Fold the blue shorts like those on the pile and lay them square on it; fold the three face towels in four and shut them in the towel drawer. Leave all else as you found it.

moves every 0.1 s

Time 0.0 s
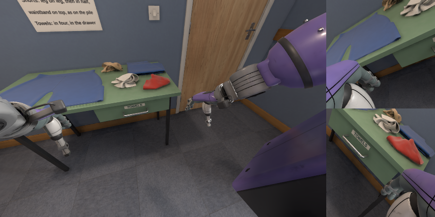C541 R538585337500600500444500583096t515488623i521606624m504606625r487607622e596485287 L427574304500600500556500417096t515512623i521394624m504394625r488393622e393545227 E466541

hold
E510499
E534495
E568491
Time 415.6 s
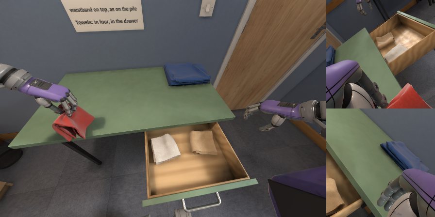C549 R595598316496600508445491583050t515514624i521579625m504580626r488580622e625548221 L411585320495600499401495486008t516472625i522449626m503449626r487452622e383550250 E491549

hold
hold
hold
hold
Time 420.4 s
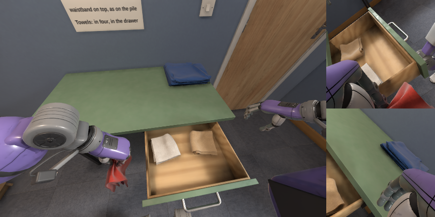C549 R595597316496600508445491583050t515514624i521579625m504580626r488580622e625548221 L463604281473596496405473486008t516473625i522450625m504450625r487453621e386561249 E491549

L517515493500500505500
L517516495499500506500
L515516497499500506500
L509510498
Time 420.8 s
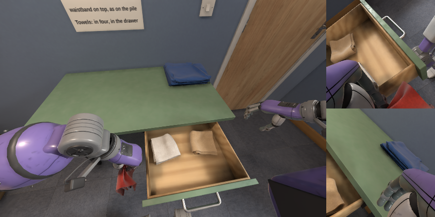C549 R595597316496600508445491583050t515514624i521579625m504580626r488580622e625547221 L469611279466594495407465487007t516473625i522450625m504450625r487453621e393568256 E491549

L503503499
L500500500
hold
hold
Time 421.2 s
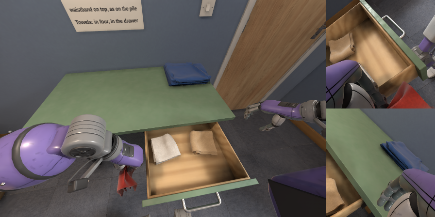C549 R595597316496600508445491583050t515514624i521579625m504580626r488580622e625548221 L469611279466594495407466487007t516473625i522450625m504450625r487453621e394569257 E491549

L505505500500500503500
L513512499499500506500
L519513500499500507500
L522510501499500506500
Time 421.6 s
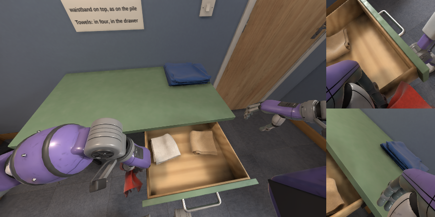C549 R595597316496600508445491583050t515514624i521579625m504580626r488580622e625547221 L475615278458591494410458487007t516472625i522450625m504450625r487453621e401573262 E491549

L523507502499500505500
L523505502499500505500
L524505502500500505500
L524506502500500505500
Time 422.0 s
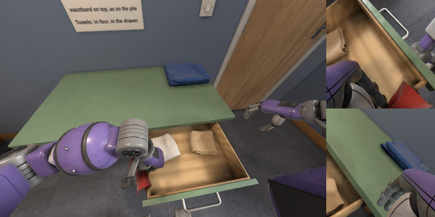C549 R595597316496600508445491583050t515514624i521579625m504580626r488580622e625547221 L485618279452587493414451487007t516472625i522450625m504450625r487453621e414578271 E491549

L523508503499500505500
L522510502499500506500e530503515
L521511502499500506500
L521512503499500507500e530500514
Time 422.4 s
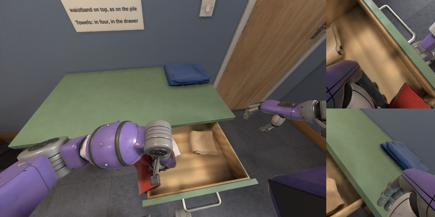C549 R595598316496600508445491583050t515514624i521579625m504580626r488580622e625548221 L494622280444582492419443488006t516472625i522450625m504450625r487453621e427580277 E491549

L521513502499500507500e529496516
L521513502499500506500e528495514
L520513502499500505500
L520513502500500505500
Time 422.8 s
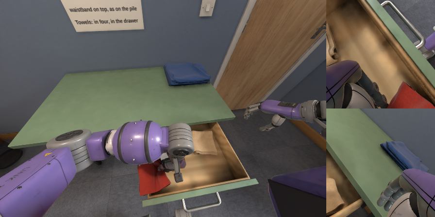C549 R595597316496600508445491583050t515514624i521579625m504580626r488580622e625548221 L503628281436576490425435489006t516472625i522451625m504451625r487453621e440579283 E491549

L520514502500500505500
L520514501500500504500
L519513500499501504500
L519513501499501503500
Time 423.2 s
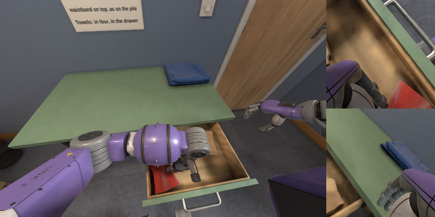C549 R595597316496600508445491583050t515514624i521579625m504580626r488580622e625548221 L511634282431571490429430490006t516472625i522451625m504451625r487453621e453581283 E491549

L520512501500500502500
L521511501501499501500e524506493
L522510500500498501500
L521510500500498501500
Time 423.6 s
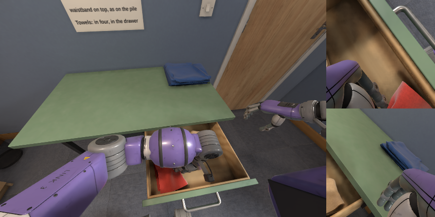C549 R595598316496600508445491583050t515514624i521579625m504580626r488580622e625548221 L520639282429570488431428489006t516472625i522451625m504451625r487453621e463583280 E491549

L522509500500498500500
L522508500
L521507501501499499500
L521507501501499499500
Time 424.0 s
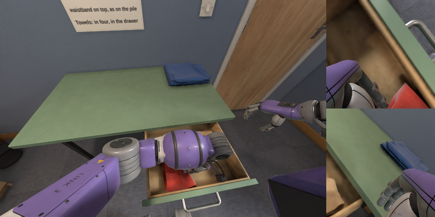C549 R595598316496600508445491583050t515514624i521579625m504580626r488580622e625548221 L530642282430570487431428487006t516472625i522451625m504451625r487453621e473583278 E491549

L519506501500499499500
L515504501500499499500
L508502500
L503501500
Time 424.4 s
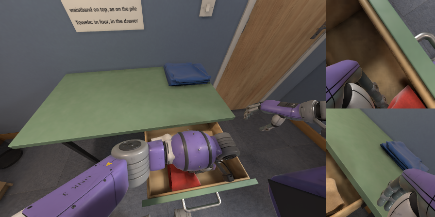C549 R595598316496600508445491583050t515514624i521579625m504580626r488580622e625548221 L535644282430570486431429487006t516472625i522451625m504451625r487453621e480582276 E491549

hold
hold
L499499500
L499498500t501481495i498506498m501501499r500496501
L500498500t500496498i499489501m500488500r499482502
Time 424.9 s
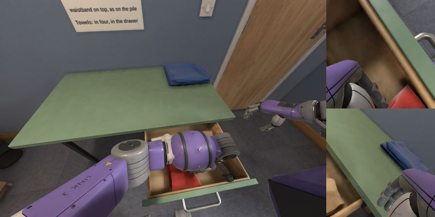C549 R595598316496600508445491583050t515514624i521579625m504580626r488580622e625548221 L535644282430571486431429486006t516472625i522451625m504450625r487452622e480582276 E491549

L500498500t499511500i500473502m500476501r499473501
L500497500t499516499i500476500m500474500r499474500
Lt499518499i499481498m500480499r501484499
L500498500t500508499i499490498m500489499r501491499
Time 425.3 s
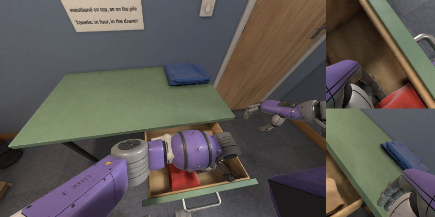C549 R595598316496600508445491583050t515514624i521579625m504580626r488580622e625548221 L535642282430571486431429486043t515484624i521425626m504428625r486424623e479582276 E491549

L499498500t500502500i500495499m500490500
Lm500492501
L500499500m500493501
L500498500
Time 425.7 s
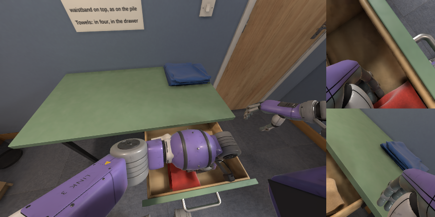C549 R596598316496600508445491583050t515514624i521579625m504580626r488580622e625548221 L535642282431571486431429486051t515486624i521420625m504421625r487420622e479582277 E491549

L500498500m500494501
Lm500497501
L500498500
Lm501500500
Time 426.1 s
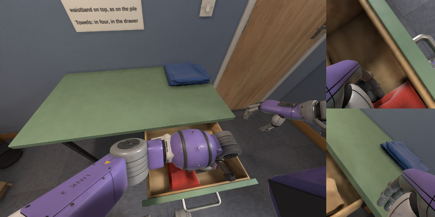C549 R595598316496600508445491583050t515514624i521579625m504580626r488580622e625548221 L535641282430571486431429486053t515486624i521420625m504416626r487420622e479582277 E491549

Lm500503500
Lm500504499
hold
hold
L503499500501500497500m500501500
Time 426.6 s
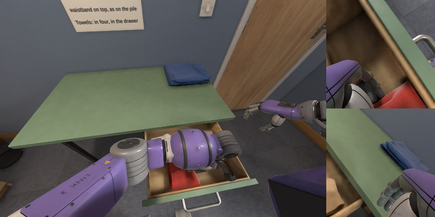C549 R595598316496600508445491583050t515514624i521579625m504580626r488580622e625548221 L535641282430570486431429486051t515486624i521420625m504420625r487420622e479582277 E491549

L506496501502500493500
L509493501502500489500
L511491502503500486500
L511489502503500485500
